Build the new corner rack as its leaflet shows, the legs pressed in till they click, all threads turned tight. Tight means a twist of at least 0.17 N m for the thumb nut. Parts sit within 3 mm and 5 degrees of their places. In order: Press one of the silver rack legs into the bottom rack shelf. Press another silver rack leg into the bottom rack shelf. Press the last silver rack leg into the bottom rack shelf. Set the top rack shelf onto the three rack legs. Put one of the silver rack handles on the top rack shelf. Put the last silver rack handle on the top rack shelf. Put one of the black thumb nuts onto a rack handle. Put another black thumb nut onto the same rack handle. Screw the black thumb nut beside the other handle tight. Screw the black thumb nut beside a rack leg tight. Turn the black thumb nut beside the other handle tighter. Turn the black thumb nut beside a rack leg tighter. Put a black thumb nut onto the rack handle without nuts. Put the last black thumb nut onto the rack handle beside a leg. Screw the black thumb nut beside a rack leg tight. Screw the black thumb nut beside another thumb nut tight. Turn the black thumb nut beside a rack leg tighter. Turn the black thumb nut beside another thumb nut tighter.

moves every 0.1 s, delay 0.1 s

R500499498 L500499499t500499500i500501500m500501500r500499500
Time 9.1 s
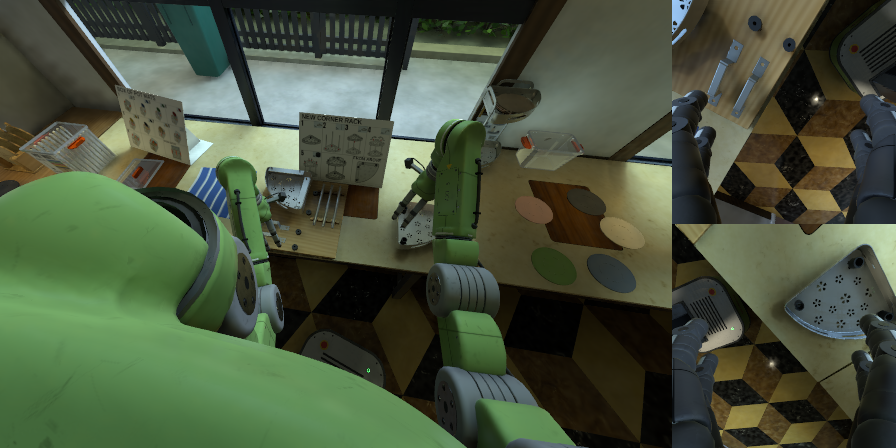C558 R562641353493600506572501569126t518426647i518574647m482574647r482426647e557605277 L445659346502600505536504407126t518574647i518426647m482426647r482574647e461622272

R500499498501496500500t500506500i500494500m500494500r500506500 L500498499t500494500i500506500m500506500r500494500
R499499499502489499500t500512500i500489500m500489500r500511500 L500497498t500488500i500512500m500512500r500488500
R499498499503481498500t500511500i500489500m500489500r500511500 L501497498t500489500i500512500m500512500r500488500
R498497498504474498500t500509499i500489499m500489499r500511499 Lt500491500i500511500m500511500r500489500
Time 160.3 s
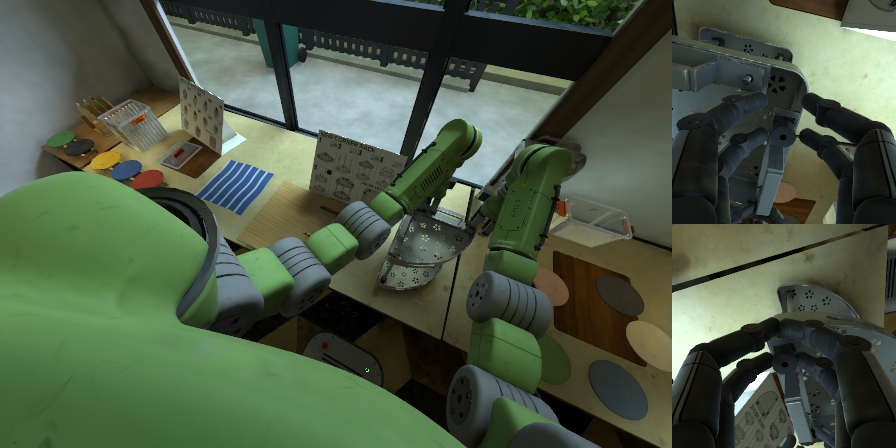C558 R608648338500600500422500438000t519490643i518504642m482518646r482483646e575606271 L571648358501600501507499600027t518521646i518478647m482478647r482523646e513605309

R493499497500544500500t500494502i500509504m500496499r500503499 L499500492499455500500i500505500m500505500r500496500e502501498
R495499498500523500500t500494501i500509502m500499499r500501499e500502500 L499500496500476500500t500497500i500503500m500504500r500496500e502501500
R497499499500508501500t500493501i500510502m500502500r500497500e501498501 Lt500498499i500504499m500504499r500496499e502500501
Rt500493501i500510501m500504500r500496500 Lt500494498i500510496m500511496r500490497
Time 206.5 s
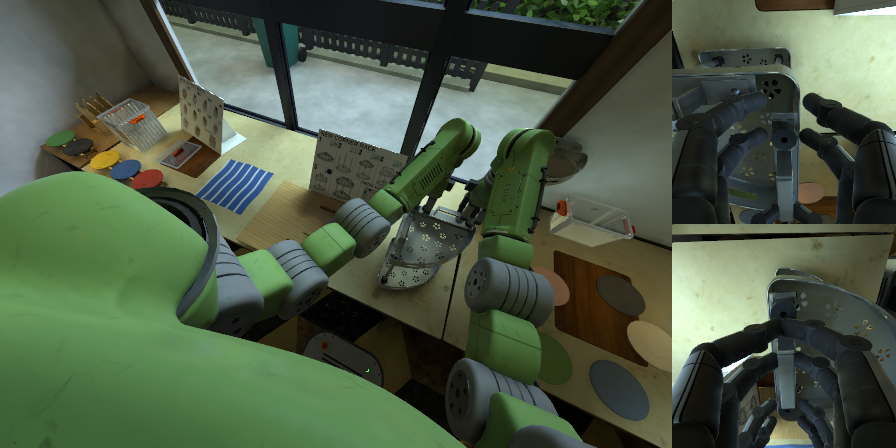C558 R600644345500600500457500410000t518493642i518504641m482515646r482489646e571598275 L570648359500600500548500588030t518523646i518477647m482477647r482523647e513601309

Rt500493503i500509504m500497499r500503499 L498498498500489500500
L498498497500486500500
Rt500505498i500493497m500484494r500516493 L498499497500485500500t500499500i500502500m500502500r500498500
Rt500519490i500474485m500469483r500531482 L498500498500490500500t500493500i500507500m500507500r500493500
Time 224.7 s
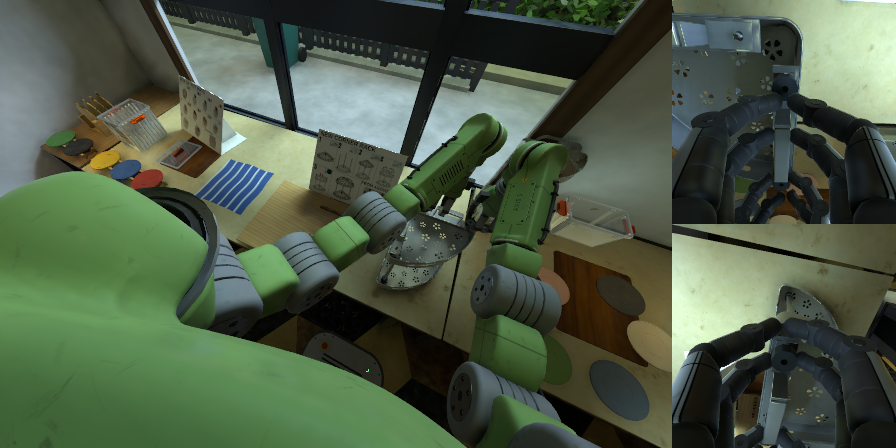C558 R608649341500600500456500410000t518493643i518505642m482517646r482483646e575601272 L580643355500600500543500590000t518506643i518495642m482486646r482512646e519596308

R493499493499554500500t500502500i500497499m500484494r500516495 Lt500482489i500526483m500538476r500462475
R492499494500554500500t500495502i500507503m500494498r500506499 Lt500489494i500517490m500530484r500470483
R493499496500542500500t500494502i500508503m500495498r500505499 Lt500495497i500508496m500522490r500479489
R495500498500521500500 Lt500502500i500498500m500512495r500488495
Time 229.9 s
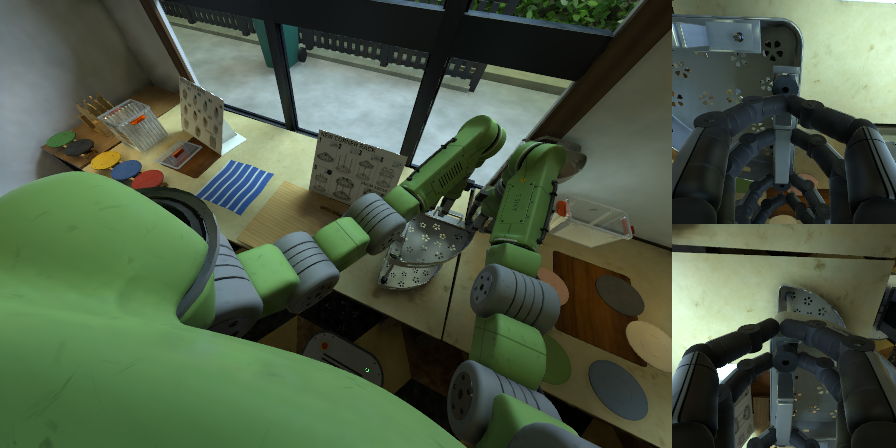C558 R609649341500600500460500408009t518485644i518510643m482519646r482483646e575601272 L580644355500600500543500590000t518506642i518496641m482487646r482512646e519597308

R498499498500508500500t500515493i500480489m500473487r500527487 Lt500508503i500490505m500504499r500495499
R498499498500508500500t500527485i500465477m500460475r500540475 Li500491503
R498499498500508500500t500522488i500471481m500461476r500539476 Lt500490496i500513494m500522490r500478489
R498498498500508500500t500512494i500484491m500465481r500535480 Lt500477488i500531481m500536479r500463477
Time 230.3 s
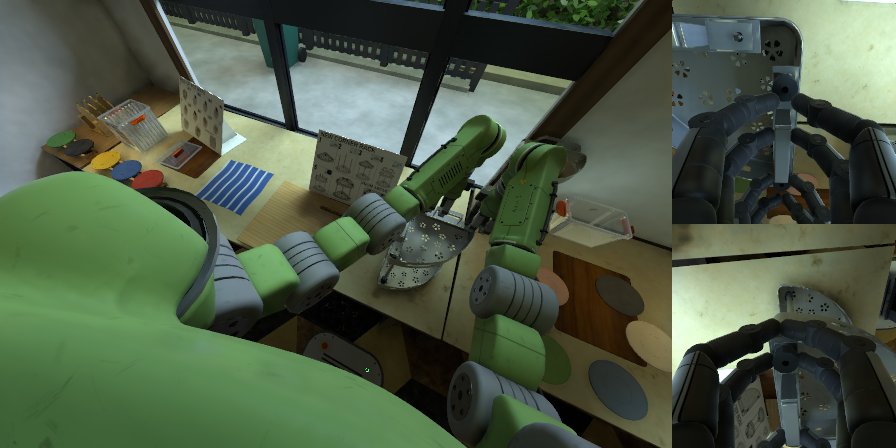C558 R609650341500600500449500414000t518492640i518502638m482518645r482484645e575602272 L579644355500600500543500590011t518514645i518487645m482485646r482513647e519597308

R497498498500508500500t500505498i500493497m500473488r500526487 Lt500473485i500535476m500541473r500458471
R497498498500508500500t500498501i500502502m500482493r500517493 Lt500483490i500523485m500537477r500462476
R498499498500508500500t500492503i500510505m500492498r500508498 Lt500490495i500514492m500529485r500470484
R498499498500508500500t500488504i500516507m500498500r500501500 Lt500497498i500505498m500520491r500479490
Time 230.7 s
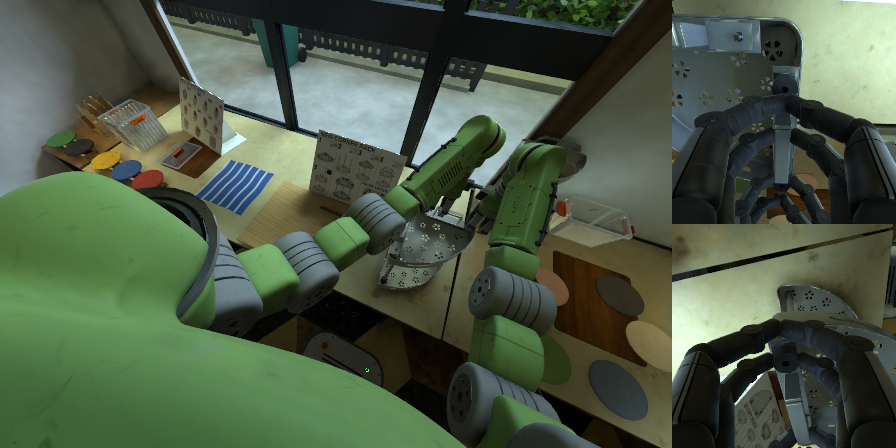C558 R608649340500600500439500421000t518490642i518504640m482518645r482484645e575602272 L579644355500600500543500590000t518506642i518496641m482486646r482512646e519597308

R497499498500508500500t500496501i500506502m500489496r500510496 Lt500504501i500496502m500511496r500489495
R497499498500508500500t500512494i500484491m500473487r500526487 Lt500509503i500490505m500504499r500495499
R497499498500508500500t500526486i500466477m500460475r500539475 Li500490504r500495498
R498499498500508500500t500522489i500471482m500461477 Lt500498499i500502499m500513494r500486494
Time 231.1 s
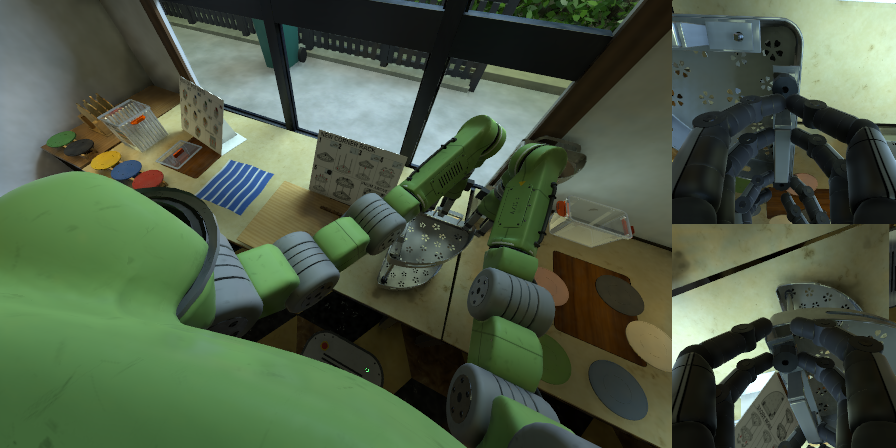C558 R608649340500600500430500428000t518490641i518505640m482518645r482484645e574603272 L579644355500600500543500590006t518512644i518490644m482485647r482513647e519597308

R498498498500508500500t500512494i500484491m500465481r500535480 Lt500483492i500523487m500529485r500470484
R498498498500508500500t500505498i500493497m500474488r500526487 Lt500473484i500536475m500542472r500458471
R498498499500506500500t500498501i500501501m500482493r500517493 Lt500479487i500529480m500541473
R498499499t500495502i500505503m500487495r500513495 Lt500487493i500519489m500533481r500466480
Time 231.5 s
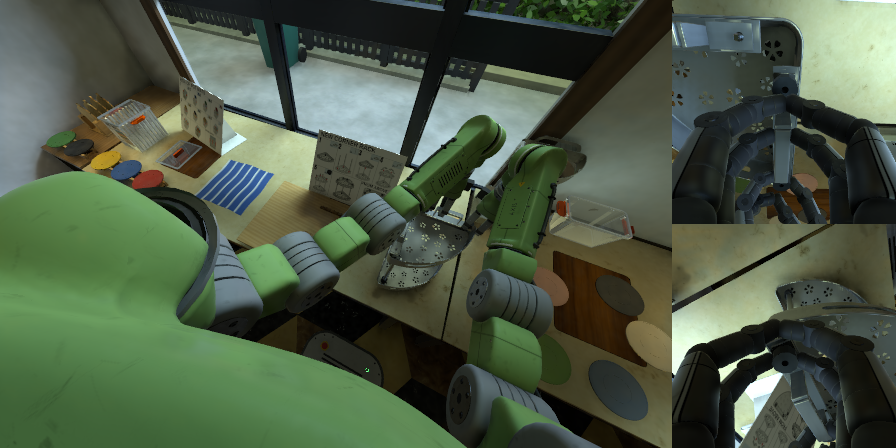C558 R607649339500600500423500437000t518492641i518503639m482518645r482484645e574604271 L579644355500600500543500590000t518506641i518496640m482487646r482512646e519597308

Rt500492502i500510504m500491497r500508497 Lt500494497i500510495m500524488r500475487
R498499499500499500500t500488504i500517506m500499500r500499500 Lt500501500i500501500m500515494r500484493
Rt500487504i500519505m500504501r500494501 Lt500507503i500491504m500505498r500493498
Rt500491503i500514504m500505501r500494501 Lt500508503i500489504m500504499r500495498
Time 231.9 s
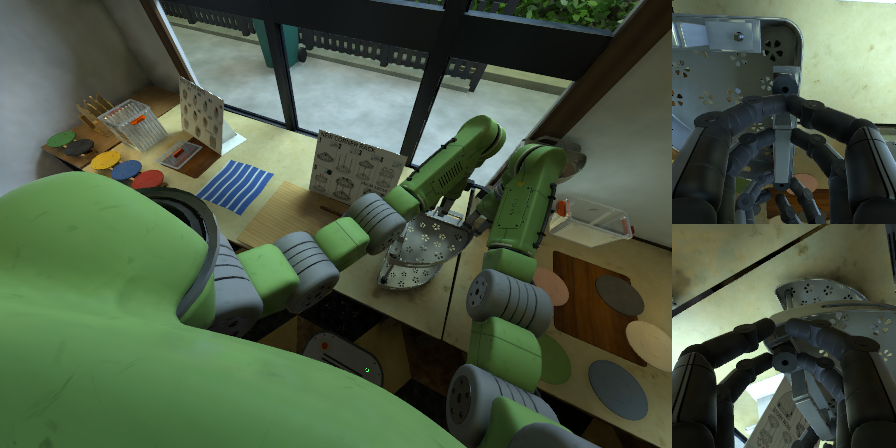C558 R607649339500600500423500437017t518481644i518515644m482519646r482482646e574604271 L579644355500600500543500590000t518508642i518495641m482486646r482512646e519597308

R499499499t500496501i500507502m500505501r500494501
R499499499i500502501m500503501r500497501 Lt500490496i500513494m500522490r500478489
Rt500501500m500501500r500499500 Lt500477488i500531482m500536479r500464478
Ri500499500 Lt500474484i500536476m500541472r500458471
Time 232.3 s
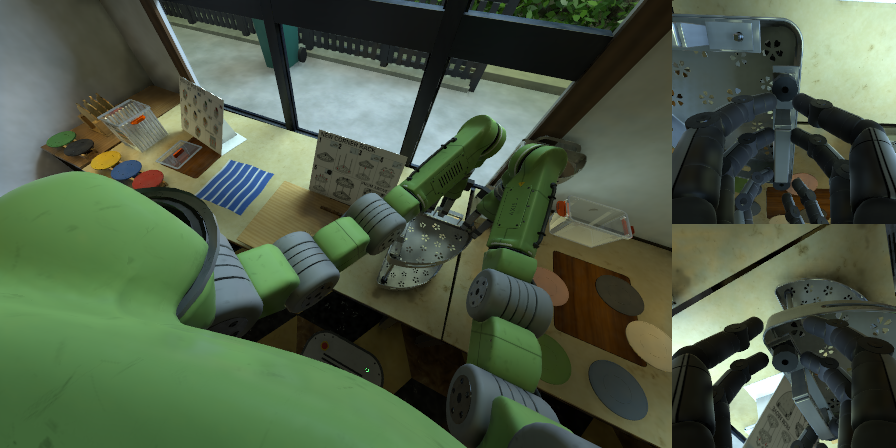C558 R607649339500600500423500437034t518475646i518525647m482524647r482476647e574604271 L579644355500600500543500590000t518508643i518493642m482486646r482512646e519597308

Rr500501500 Lt500483490i500524484m500538476r500462475
Lt500490495i500515492m500530484r500470483
Rt500501500i500499500 Lt500497498i500506497m500521490r500478489
R499499499500499500500 Lt500503501i500497502m500512496r500488495
R500499501500485500500 Lt500508503i500489505m500504499r500495499
R502499502500467500500
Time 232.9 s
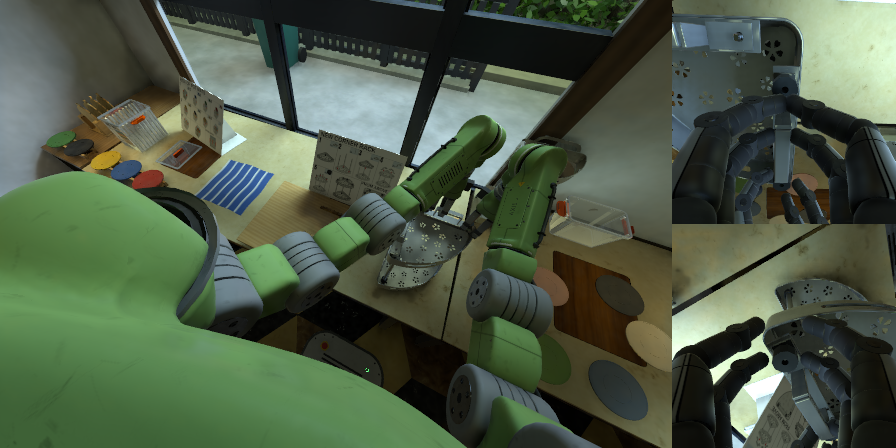C558 R608649340500600500425499434031t518477646i518524647m482523647r482477647e575603272 L579644355500600500543500590000t518508642i518494642m482486646r482513646e519597308

R502499504501458499500 Lt500502501i500496501m500508497r500491497
R502499505501456499500 Lt500487494i500518490m500525488r500474487
R501499505501455500500 Lt500475486i500534478m500538476r500461474
R499499505500456500500t500501500i500498500m500499500r500502500 Lt500476486i500533478m500541473r500458471
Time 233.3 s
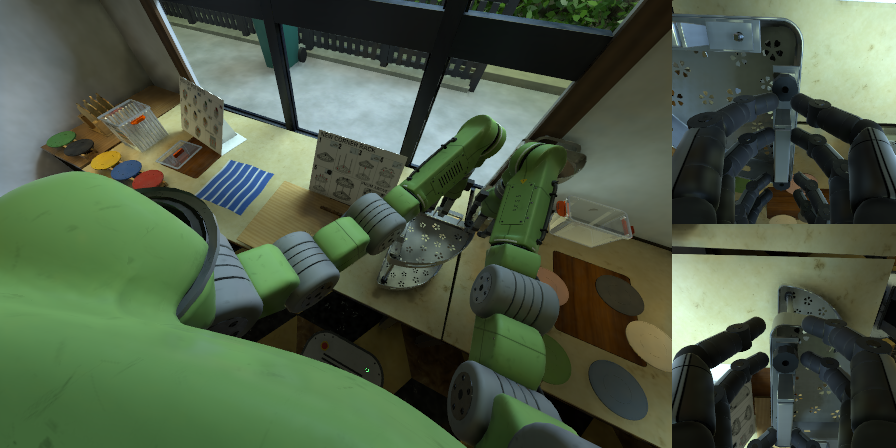C558 R609649342500600500478500403030t518477646i518523647m482523647r482477647e575599273 L579644355500600500543500590000t518507642i518495641m482486646r482512647e519597308

R499499503500471500500t500506500i500492500m500493500r500507500 Lt500485491i500521487m500536478r500464477
R499498501t500508500i500492500m500491500r500508500 Lt500491496i500513494m500527486r500472485
R498499499501498500500t500506498i500490497m500490497r500510497 Lt500498499i500504499m500519492r500481491
Rt500514493i500478489m500477489r500523489 Lt500505502i500494503m500509497r500491497
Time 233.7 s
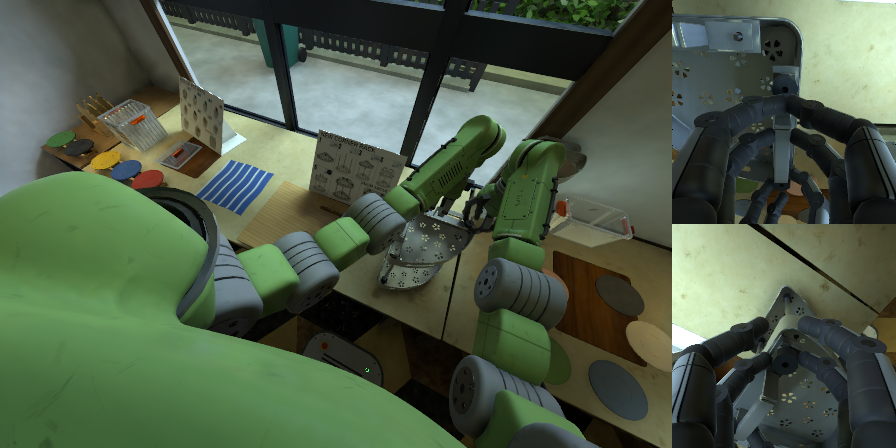C558 R609650343500600500512500401018t518483646i518517647m482520647r482482647e575597274 L579644355500600500543500590000t518506642i518496641m482486646r482512646e519597308

Rt500522488i500466480m500463479r500536479 Lt500508503i500490505m500504499r500495499
R499498499500501499500t500523488i500468479m500459475r500540475 Li500491503r500495498
Rt500516492i500479487m500461477r500538477 Lt500495498i500506497m500517493r500482492
R499498499500499500500t500509495i500488493m500469484r500531484 Lt500481490i500526485m500532482r500467481
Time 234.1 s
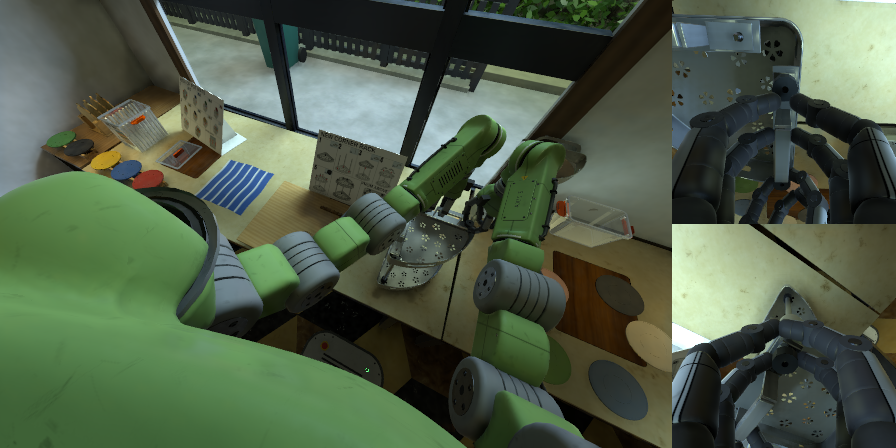C558 R609650343500600500512500401000t518492642i518502640m482518646r482483646e575598274 L580644355500600500543500590010t518514645i518487645m482485647r482513647e519597308

R499498499500499500500t500502498i500497498m500478490r500522490 Lt500473484i500535476m500542472r500458471
R499499499500501500500t500495501i500506502m500488495r500512495 Lt500481488i500526482m500539474r500460473
R499499499500500500500t500488503i500515505m500498499r500502499 Lt500488493i500517490m500531482r500468481
Ri500514505 Lt500495497i500508496m500523489r500476488
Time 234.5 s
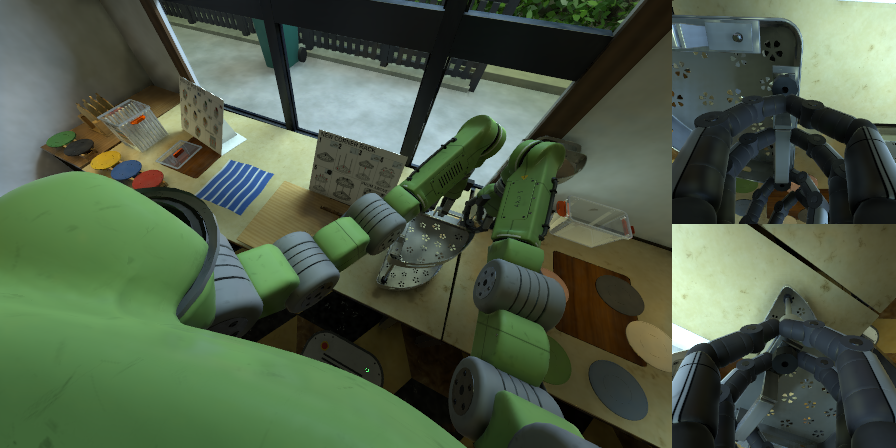C558 R609650343500600500511500401000t518489642i518505641m482518646r482483646e575598274 L579644355500600500543500590000t518506642i518496641m482487646r482512646e519597308

R499498498500502500500t500501500i500499500m500486495r500514495 Lt500502501i500499501m500513495r500485494
R499498498500505500500t500517493i500478488m500470485r500530485 Lt500508503i500489505m500504499r500495498
R499499498500507500500t500527486i500465478m500459475r500541475 Lt500508503
R499499498500508500500t500520489i500473482 Lt500503501i500496502m500508497r500491497
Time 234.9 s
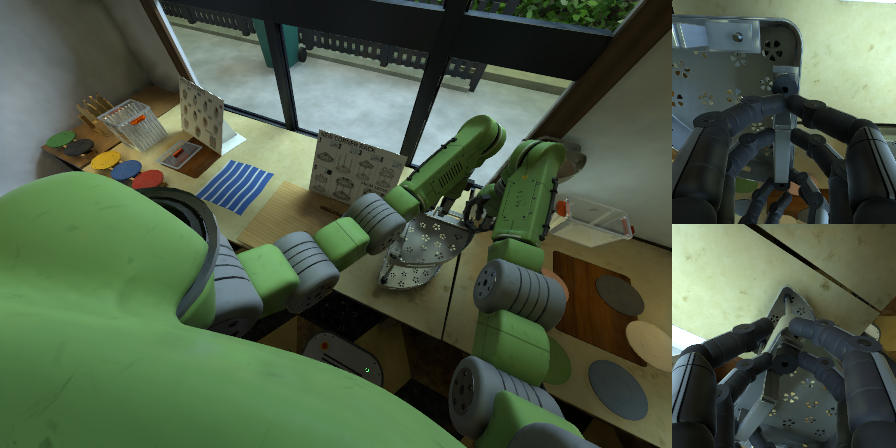C558 R609650343500600500507500400000t518491641i518503639m482518646r482483646e575598274 L580644355500600500543500590004t518511644i518491644m482485647r482513647e519597308

R499498497500508500500t500511494i500485491m500465481r500534480 Lt500487494i500518491m500525488r500474487
R499498497500508500500t500504498i500494498m500474488r500525488 Lt500475486i500534478m500538476r500461475
R499499498500508500500t500498501i500503502m500483493r500516493 Lt500475486i500533477m500541472r500458471
R499499498500508500500t500491503i500512505m500493498r500506498 Lt500484491i500522486m500536478r500464477
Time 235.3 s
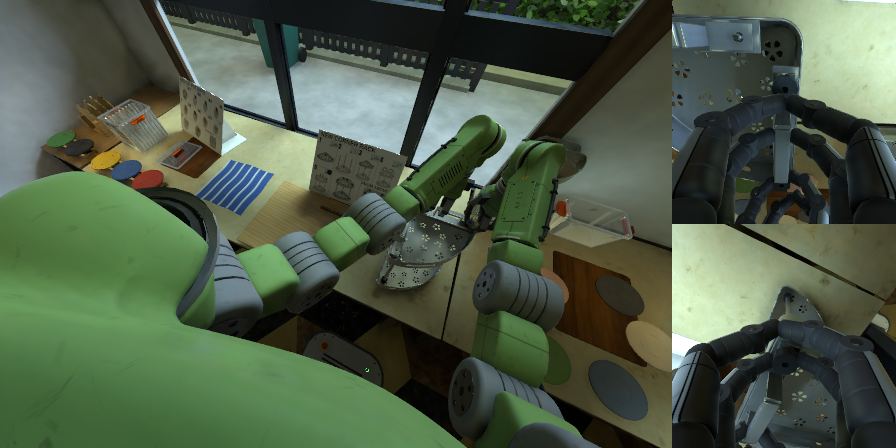C558 R609650342500600500495500400000t518491641i518502639m482518646r482484646e575599273 L579644355500600500543500590000t518506641i518496641m482486646r482512646e519597308

R498498498500508500500t500489504i500516506m500498499r500502499 Lt500491496i500513493m500527486r500472485
R498498498500509500500t500493502i500509504m500494498r500506498 Lt500498499i500504498m500518492r500481491
R498499498500508500500t500510496i500487494m500477490r500523490 Lt500505502i500494503m500509497r500491497
R498499497500508500500t500524488i500468481m500462479r500537479 Lt500508503i500490504m500504499r500495498
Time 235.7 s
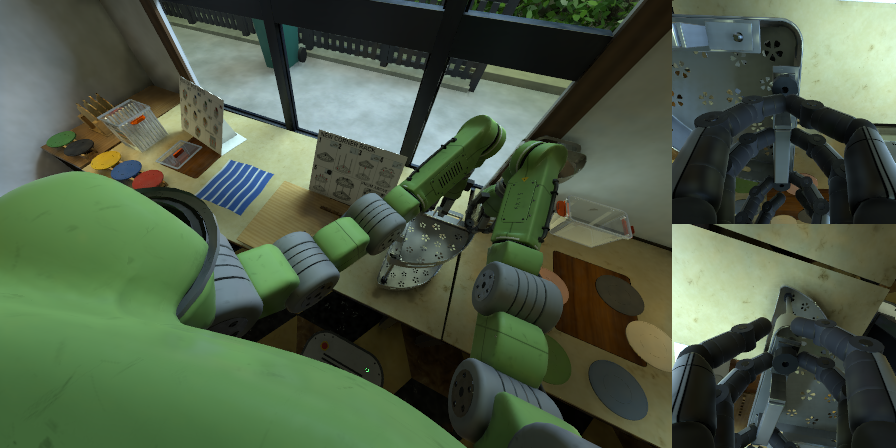C558 R609650342500600500483500402017t518482645i518515645m482519646r482483646e575600273 L579644355500600500543500590000t518507642i518495642m482486646r482512646e519597308

R498499497500508500500t500525487i500467479m500459475r500539475
R498499498500508500500t500514492i500480487m500462477r500537477 Lt500496498i500506497m500517493r500483492
R498499498500508500500t500507496i500490494m500470484r500529484 Lt500481490i500526485m500532482r500467481
R498498498500508500500t500501500i500499500m500479491r500521491 Lt500473484i500536475m500542472r500458471
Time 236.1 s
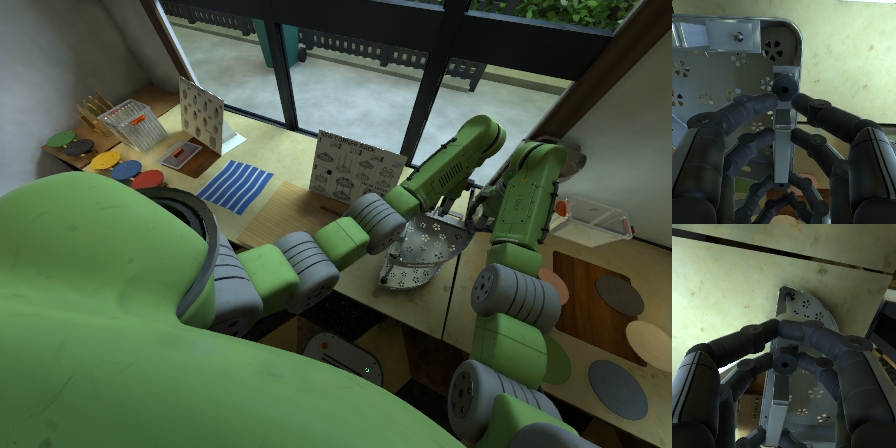C558 R609650341500600500471500404000t518492641i518502639m482517645r482484645e575601273 L579644355500600500543500590003t518510643i518491643m482486646r482513646e519597308

R498498498500508500500t500494502i500508504m500488496r500511496 Lt500481488i500526482m500539474r500460473
R498499498500509500500t500488505i500516507m500498500r500501500 Lt500488493i500517490m500531482r500468481
R498499498500509500500t500489504 Lt500495497i500508496m500523489r500476488
R498499498500508500500t500502499i500498499m500485494r500514494 Lt500502501i500499501m500514495r500486494
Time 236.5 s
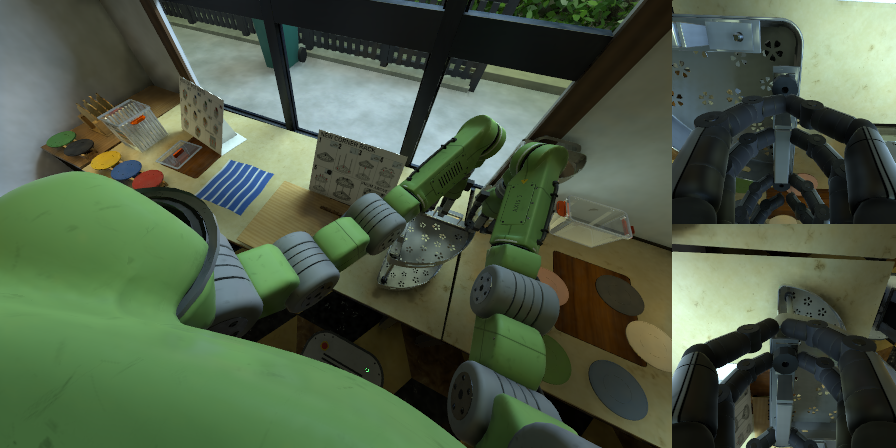C558 R609650341500600500460500408012t518484644i518512644m482519646r482483646e575601272 L579644355500600500543500590000t518506642i518496641m482486646r482512646e519597308

R498499498500508499500t500518491i500476486m500469484r500530484 Lt500509503i500489505m500504499r500495499
R497499498500508499500t500527486i500464477m500459475r500540475
R497498498500508500500t500520490i500473483 Lt500503501i500496502m500508497r500491497
R498498498500508500500t500511495i500486492m500466481r500534481 Lt500487494i500518491m500525488r500474487
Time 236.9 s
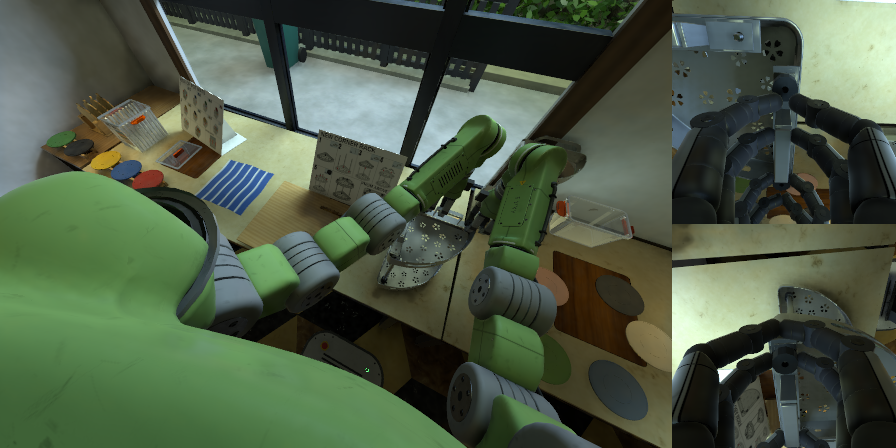C558 R608650340500600500450500414000t518492641i518502638m482517645r482484645e575602272 L580644355500600500543500590011t518514644i518487645m482485647r482513647e519597308

R499498498500506500500t500504498i500494498m500474488r500525488 Lt500475487i500534479m500538476r500461475
R499499498500504500500t500499500i500500501m500481492r500519492 Lt500475486i500533477m500541472r500459471
R499499499500501500500t500496501i500504502m500485494r500515494 Lt500484491i500522486m500536478r500464477
Rt500490503i500514505m500495498r500504498 Lt500491496i500513493m500527486r500472485
